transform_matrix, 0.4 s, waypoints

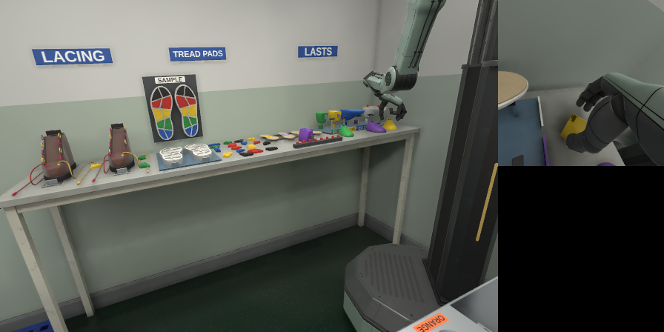R 100 -572 885, 2 -26 -97, -100 -6 0, 60, tips 19 17 149, 31 95 150, 8 96 149, -13 49 79. Base. Camera 292 1084 1111, 38 -87 -31, -92 -38 -7
matrix: 0.058 -0.998 0.017 0.100 -0.964 -0.060 -0.257 -0.572 0.258 -0.001 -0.966 0.885; gripper: 0.060; thumb: 0.019 0.017 0.149; index: 0.031 0.095 0.150; middle: 0.008 0.096 0.149; ring: -0.013 0.049 0.079
base: 0.000 0.000 0.000

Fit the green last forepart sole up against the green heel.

matrix: 0.157 -0.986 0.053 0.147 -0.936 -0.166 -0.310 -0.531 0.314 -0.001 -0.949 0.917; gripper: 0.071; thumb: 0.019 0.011 0.149; index: 0.031 0.101 0.150; middle: 0.008 0.102 0.149
